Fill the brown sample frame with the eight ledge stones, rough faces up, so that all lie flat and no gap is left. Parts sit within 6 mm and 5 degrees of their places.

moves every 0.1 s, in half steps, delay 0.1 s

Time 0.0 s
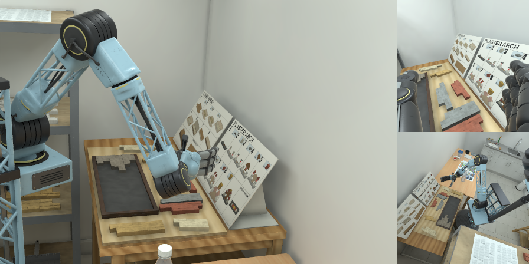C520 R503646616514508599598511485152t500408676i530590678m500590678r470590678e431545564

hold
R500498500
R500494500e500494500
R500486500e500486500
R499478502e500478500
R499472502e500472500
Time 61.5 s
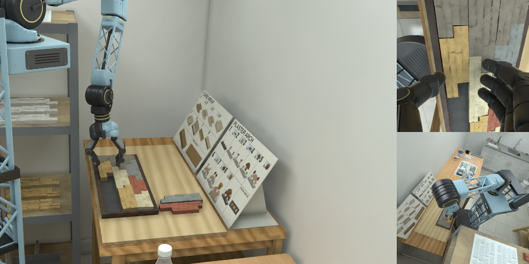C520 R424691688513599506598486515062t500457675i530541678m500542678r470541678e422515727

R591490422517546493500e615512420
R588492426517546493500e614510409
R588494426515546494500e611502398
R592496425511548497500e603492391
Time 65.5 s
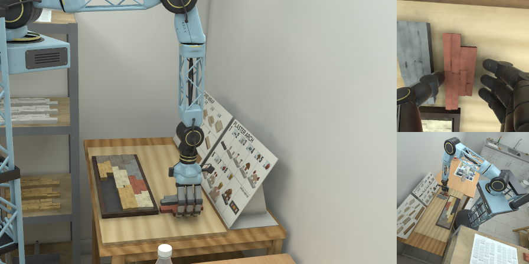C520 R504702623500600500528500404064t500455676i530543678m500543678r470543678e487518621

R503500497
R499500502i500498500m500498500r500498500
Ri500495500m500495500r500495500
R499502502i500491500m500491500
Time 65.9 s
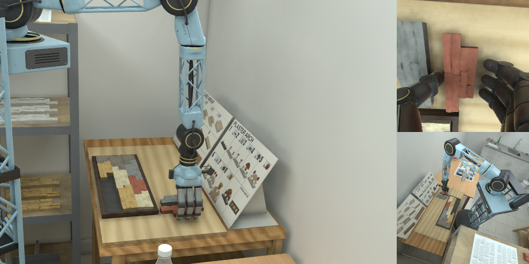C520 R504702622500600500528500404065t500455676i530543678m500543678r470543678e487519621

Ri500495500m500495500r500495500
Ri500495500m500495500r500495500
Ri500496500m500496500r500495500
Rt500506499i500498500m500497500r500498500
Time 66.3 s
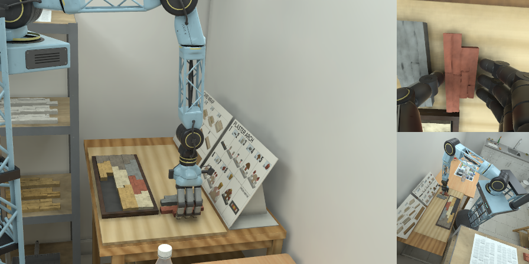C520 R504703622500600500528500404059t500454676i530537678m500537678r470537678e487519621

Rt500518496i500493498m500492498r500493498
Rt500528493i500487497m500487497r500488497
Rt500527492i500486496m500485496r500486496
Rt500524494i500486497m500485497r500486497
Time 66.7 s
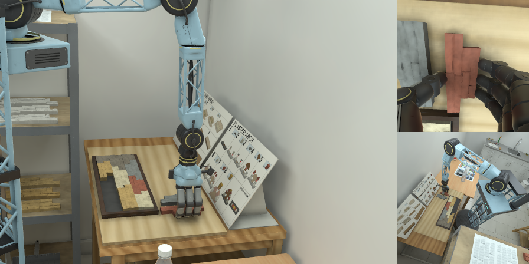C520 R504703622500600500528500404050t500461675i530533677m500533678r470534678e487519621

R499496502t500522494m500486497r500487497
R497468501
R491440503501504498500t500521495i500488498
R460428519504522487500
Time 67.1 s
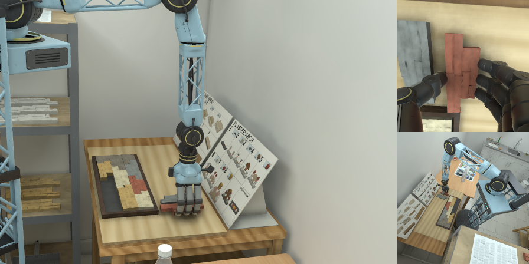C520 R503697623501600500527500404049t500461675i530533678m500533678r470533677e486513622

R424438538508542475500e481434565
R402454548511554472500e483460579
R394468554516560471500e490492564
R389480550518564478500t500521495m500488497r500489498
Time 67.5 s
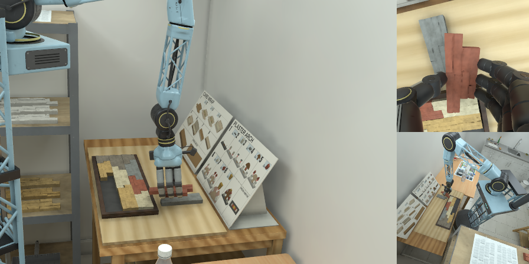C520 R486686632520598504492506401049t500461675i530533678m500533678r470533677e483504634

R384488550520564485500
R383496556523564495500t500520495
R381504560524566504500i500489497e517556461
R384508559522566511500
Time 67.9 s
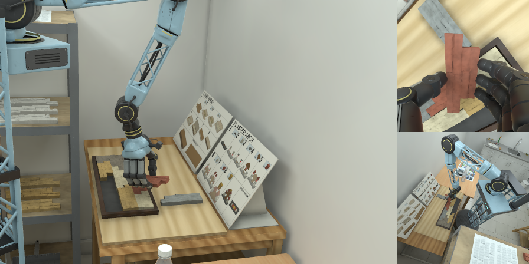C520 R465685642528596507453520414049t500460675i530533678m500533678r470533678e485509632

R383512561518564516500m500489498
R385516561512566521500
R388518558507566523500e507574492
R403524550503556522500e506568502
